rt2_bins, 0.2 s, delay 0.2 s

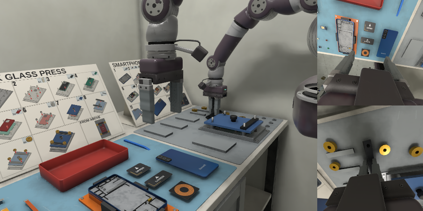R 522 -223 23, 1 0 -100, -100 -1 -1, 15. L 369 307 175, 1 0 -100, 2 -100 0, 88. Base. Camera 38 686 322, 65 -72 -25, -75 -66 -4

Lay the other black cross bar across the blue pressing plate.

0 128 128 128 128 128 128 215 128 128 128 128 128 128 15 128 128 128
